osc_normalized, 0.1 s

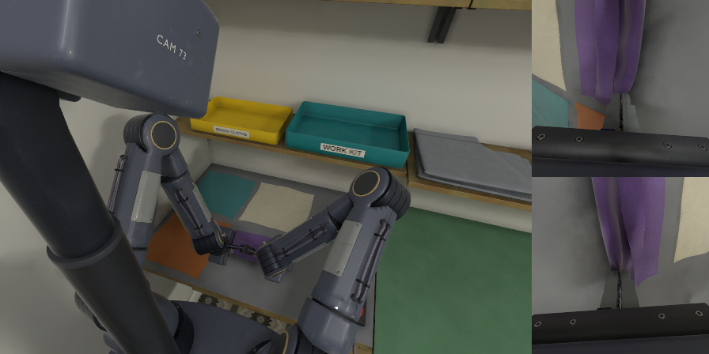R 409 -66 29, 54 0 -84, 84 -1 54, 3. L 408 116 30, 53 0 -85, -85 0 -53, 1. Base. Camera -117 -180 819, 74 24 -62, 32 -95 1

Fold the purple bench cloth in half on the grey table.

[-0.001, -0.002, 0.003, 0.000, 0.000, 0.000, 0.90, 0.000, 0.003, 0.009, 0.000, 0.000, 0.000, 1.00, 0.000, 0.000, 0.000]
